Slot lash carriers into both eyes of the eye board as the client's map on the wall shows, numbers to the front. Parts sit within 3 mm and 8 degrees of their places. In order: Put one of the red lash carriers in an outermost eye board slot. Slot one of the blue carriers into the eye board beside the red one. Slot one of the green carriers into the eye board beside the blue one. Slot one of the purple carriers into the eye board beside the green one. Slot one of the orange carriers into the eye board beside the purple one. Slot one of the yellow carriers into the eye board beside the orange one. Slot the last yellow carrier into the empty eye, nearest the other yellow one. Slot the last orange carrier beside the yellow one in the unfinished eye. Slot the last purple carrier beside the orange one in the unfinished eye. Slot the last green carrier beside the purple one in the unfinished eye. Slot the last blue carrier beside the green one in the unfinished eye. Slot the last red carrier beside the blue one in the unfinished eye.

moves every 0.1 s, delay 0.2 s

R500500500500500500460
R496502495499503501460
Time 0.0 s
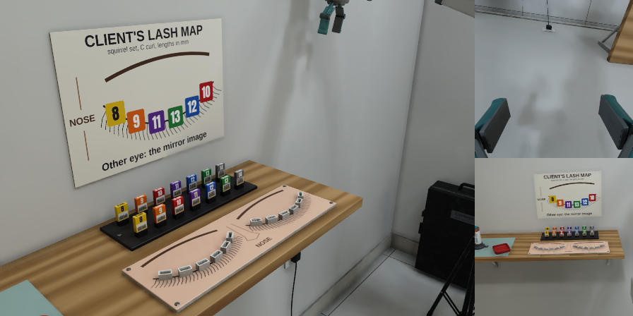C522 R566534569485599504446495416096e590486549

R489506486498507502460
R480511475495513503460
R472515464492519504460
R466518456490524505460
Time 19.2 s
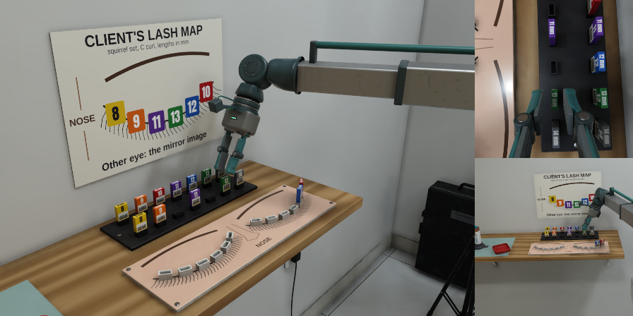C522 R493598478467588465427500568022e534548488

R499519500
R499522500
R499518500
R500511500
hold
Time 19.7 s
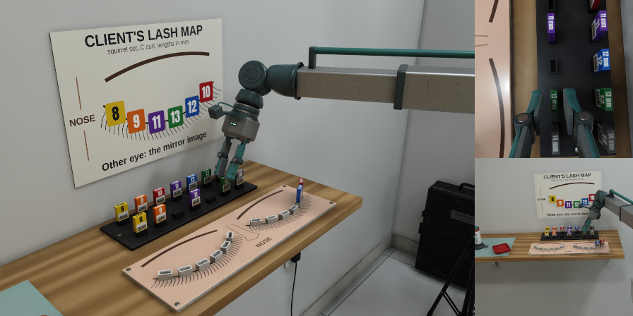C522 R492604478468588465427500568022e534553488

hold
R500500500500500500478
hold
hold
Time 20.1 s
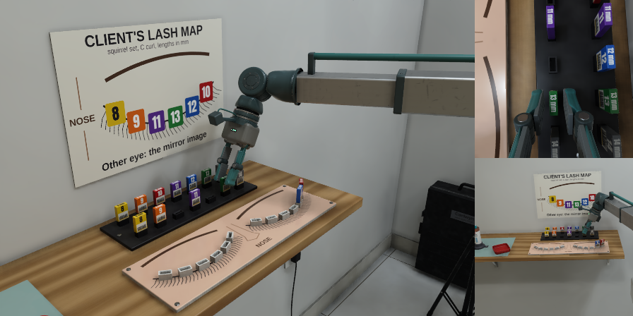C522 R492606478467588465427500568022e534555488

hold
hold
hold
R500499500
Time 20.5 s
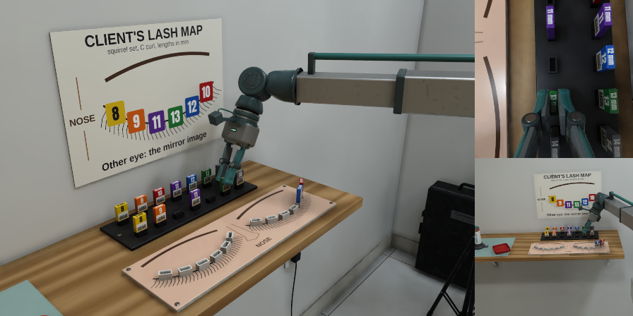C522 R492605478467588465427500568008e534554488

R500492500
R502483499
R508475495500499500500
R518471490500498500500
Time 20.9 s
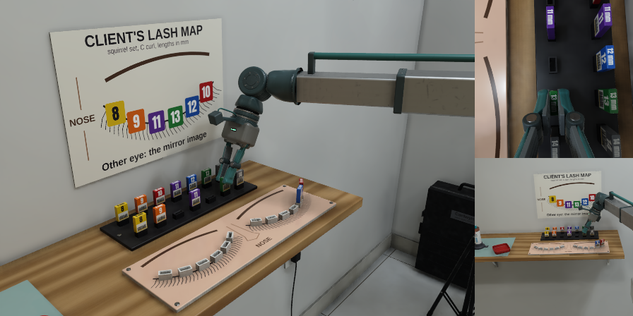C522 R492604478467588465427500568008e534553488

R531474482500496500500
R542480476500495500500
R550489471500494500500
R553494469500493500500
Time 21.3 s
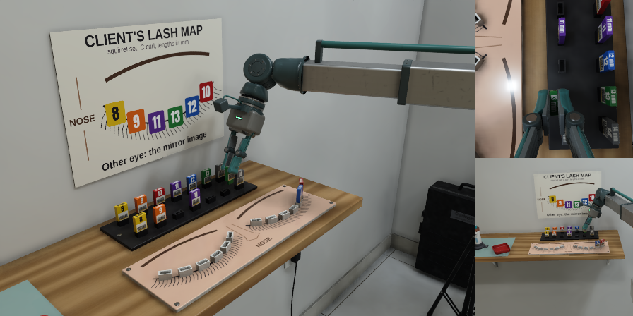C522 R499596474468588464425500566008e541545484

R555500469500493500500
R553505469500493500500
R548510472
R541513476
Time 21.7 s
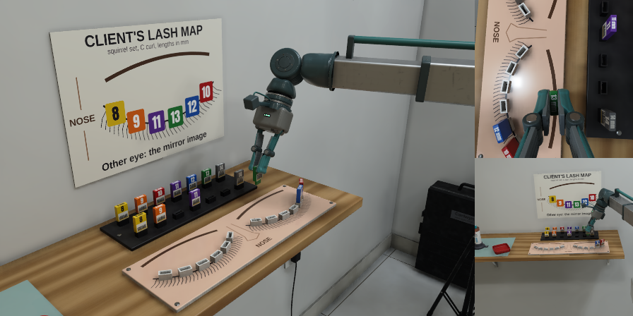C522 R515594465471588463421499561008e557545475

R531514482
R521514488
R511511493
hold
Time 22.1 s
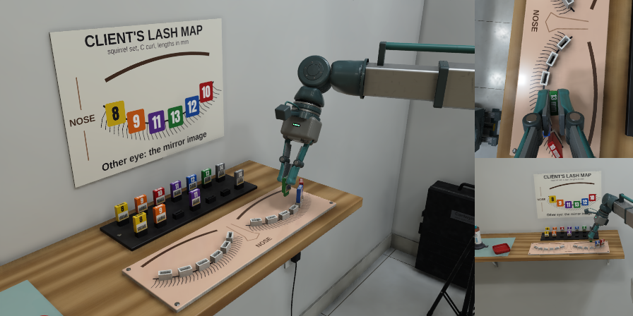C522 R528598457472588462419499558008e568548469

hold
hold
hold
R501504500
